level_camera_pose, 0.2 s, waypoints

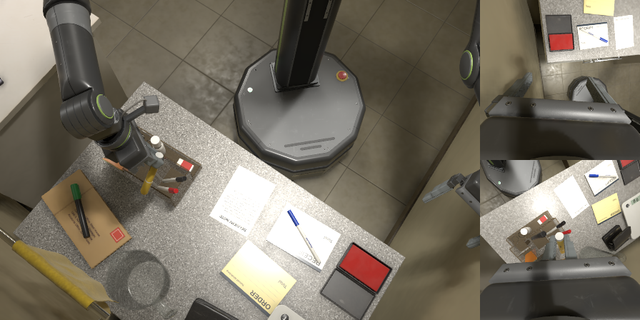R -171 883 287, 36 93 -6, 46 -23 -86, 15. L 416 888 163, -35 92 -16, -68 -14 72, 110. Camera 1106, 0 95 31, 100 0 0
R457721322536593494546477414015 L604722291465592484432486572110

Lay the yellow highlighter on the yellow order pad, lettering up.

R461723319533593487556470423009
